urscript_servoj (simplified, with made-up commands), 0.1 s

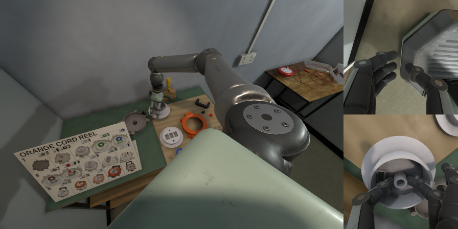R joints 80 49 -100 68 -71 5 -7, 572 -405 882, -3 7 -100, -45 89 7, 18, tips 0 -19 145, 23 79 145, 0 16 146, -23 77 145. L joints 19 25 -128 49 -1 -18 -146, 121 283 435, 1 -1 -100, 1 -100 1, 13, tips 0 17 145, 23 -15 147, 0 -15 147, -23 -15 147. Torso joints 818. Base. Head -46 52. Camera 107 -55 1538, 43 -44 -79, -72 -70 0
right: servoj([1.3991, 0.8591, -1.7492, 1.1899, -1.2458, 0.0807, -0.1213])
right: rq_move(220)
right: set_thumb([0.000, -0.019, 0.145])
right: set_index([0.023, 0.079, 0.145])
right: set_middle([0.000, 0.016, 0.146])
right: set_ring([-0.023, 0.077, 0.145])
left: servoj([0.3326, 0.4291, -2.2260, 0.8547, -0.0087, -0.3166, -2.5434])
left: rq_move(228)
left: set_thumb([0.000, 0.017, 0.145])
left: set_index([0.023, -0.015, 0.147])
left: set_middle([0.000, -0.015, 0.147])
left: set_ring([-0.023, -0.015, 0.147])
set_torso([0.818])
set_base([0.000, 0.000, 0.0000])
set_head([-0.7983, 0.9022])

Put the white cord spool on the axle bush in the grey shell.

right: servoj([1.4183, 0.8052, -1.7712, 1.1738, -1.2566, 0.0921, -0.2486])
right: rq_move(249)
right: set_thumb([0.000, -0.006, 0.140])
right: set_index([0.023, 0.078, 0.145])
right: set_middle([0.000, -0.001, 0.139])
right: set_ring([-0.023, 0.078, 0.145])
left: rq_move(227)
set_base([0.000, 0.000, -0.0001])
